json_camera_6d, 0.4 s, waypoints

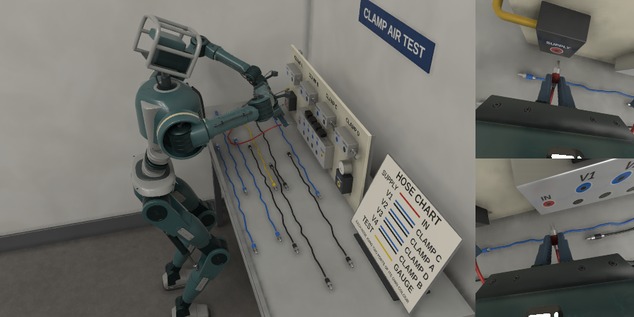R 214 -163 2167, 52 63 58, 23 55 -80, 14. L 183 -263 2320, 53 62 58, 22 55 -80, 13. Base. Camera 1228, -4 -82 -58
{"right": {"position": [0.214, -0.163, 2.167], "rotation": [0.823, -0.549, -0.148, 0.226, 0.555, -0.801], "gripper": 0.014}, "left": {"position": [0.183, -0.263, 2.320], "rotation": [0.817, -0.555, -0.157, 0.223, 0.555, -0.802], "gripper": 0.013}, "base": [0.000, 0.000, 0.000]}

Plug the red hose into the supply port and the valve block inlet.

{"right": {"position": [0.241, -0.169, 2.169], "rotation": [0.826, -0.545, -0.144, 0.228, 0.556, -0.799], "gripper": 0.000}, "left": {"position": [0.193, -0.270, 2.327], "rotation": [0.817, -0.554, -0.157, 0.222, 0.554, -0.802], "gripper": 0.000}, "base": [0.000, 0.000, 0.000]}
